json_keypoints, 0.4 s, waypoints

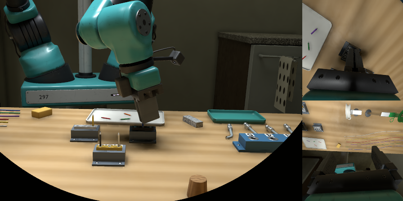R 643 -309 1145, 0 0 -100, 0 -100 0, 94. L 719 70 874, -2 26 -96, 99 12 1, 2. Camera 1346 -107 1067, -93 27 -24, 27 96 3
{"right": {"points": [643.3, -308.9, 1264.8, 643.3, -251.9, 1144.8, 643.3, -365.9, 1144.8]}, "left": {"points": [720.8, 38.8, 989.6, 729.5, 71.8, 874.1, 707.7, 69.2, 873.8]}}

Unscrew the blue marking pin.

{"right": {"points": [643.2, -309.0, 1264.9, 643.1, -252.0, 1144.9, 643.1, -366.0, 1144.9]}, "left": {"points": [726.6, 39.7, 989.7, 722.4, 72.9, 874.0, 704.4, 64.2, 873.9]}}
